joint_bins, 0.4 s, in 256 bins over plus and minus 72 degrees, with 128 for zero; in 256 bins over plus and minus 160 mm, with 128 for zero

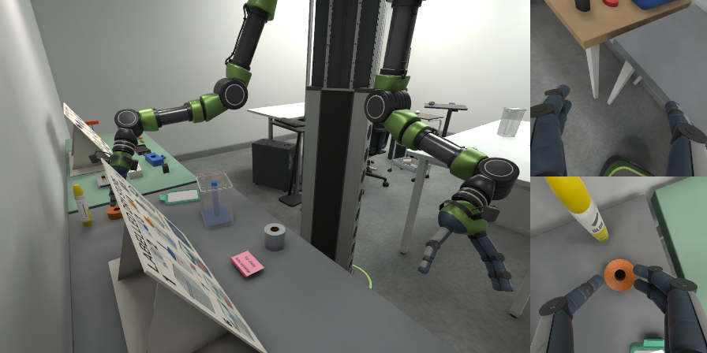R joints 35 16 68 42 -67 76, 577 -485 65, 26 -22 -94, -63 -77 0, 41, tips 0 -30 145, 12 28 146, -12 28 146. L joints 57 -10 87 64 -83 28, 420 433 57, 68 15 -72, 36 -92 15, 126, tips 0 75 145, 12 -74 147, -12 -74 147. Torso joints 759. Base. Camera 989 316 457, -79 -48 -39, -51 86 -1

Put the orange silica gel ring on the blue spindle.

128 130 116 131 135 121 140 128 125 128 128 131 128 128 131 128 128 128 128 128 128 128 255 128 128 128 128 128 128 128 128 128 128 128 128 128
